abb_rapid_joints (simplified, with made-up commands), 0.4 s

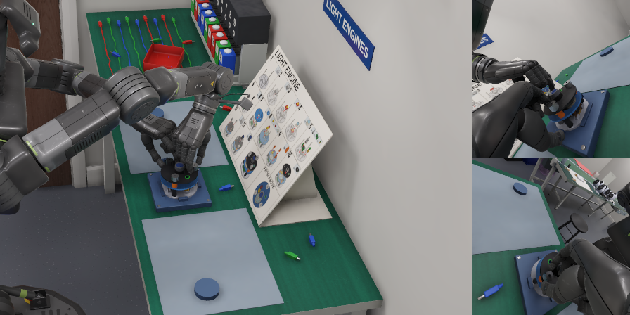R joints 125 -17 -146 47 150 -107 173, 519 -23 83, 0 0 -100, -69 -72 0, 11, tips 15 28 124, 15 66 125, 7 43 73, -10 40 65, -21 39 59. L joints 53 45 -53 131 34 -46 31, 463 25 61, 36 -40 -84, -56 63 -54, 29, tips 15 -16 124, 15 -77 125, 6 -44 74, -10 -40 66, -21 -39 60. Torso joints 179. Base. Camera 163 -1469 1246, 24 76 -60, 97 -25 8
T_ROB_R: MoveAbsJ [124.6,-17.1,-145.9,47.4,149.8,-107.1,173.0], v10, fine, tool0;
T_ROB_R: g_MoveTo 11.3;
T_ROB_R: Set_thumb [14.8,28.1,124.3];
T_ROB_R: Set_index [15.0,66.2,125.2];
T_ROB_R: Set_middle [6.6,42.6,72.8];
T_ROB_R: Set_ring [-10.0,40.0,65.3];
T_ROB_R: Set_little [-21.3,39.5,59.1];
T_ROB_L: MoveAbsJ [52.6,45.0,-53.3,130.9,34.4,-45.9,30.6], v10, fine, tool0;
T_ROB_L: g_MoveTo 28.8;
T_ROB_L: Set_thumb [15.0,-16.4,124.3];
T_ROB_L: Set_index [15.1,-76.7,125.4];
T_ROB_L: Set_middle [6.2,-43.7,74.4];
T_ROB_L: Set_ring [-9.9,-40.4,65.9];
T_ROB_L: Set_little [-21.5,-39.0,59.6];
Set_torso [178.8];
Set_base [0.0,0.0,0.0];

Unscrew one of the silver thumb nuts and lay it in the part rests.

T_ROB_R: MoveAbsJ [124.5,-17.2,-145.7,47.3,149.7,-107.2,173.1], v10, fine, tool0;
T_ROB_R: g_MoveTo 4.5;
T_ROB_R: Set_thumb [14.8,30.2,124.4];
T_ROB_R: Set_index [15.1,58.5,125.3];
T_ROB_R: Set_middle [6.7,43.0,73.4];
T_ROB_R: Set_ring [-10.0,40.0,66.0];
T_ROB_R: Set_little [-20.9,39.5,59.4];
T_ROB_L: MoveAbsJ [52.7,44.9,-53.5,130.7,34.6,-46.3,30.5], v10, fine, tool0;
T_ROB_L: g_MoveTo 26.9;
T_ROB_L: Set_thumb [15.1,-16.6,124.3];
T_ROB_L: Set_index [15.6,-72.7,124.9];
T_ROB_L: Set_middle [6.2,-43.9,74.9];
T_ROB_L: Set_ring [-9.7,-39.6,65.8];
T_ROB_L: Set_little [-21.5,-39.6,59.3];
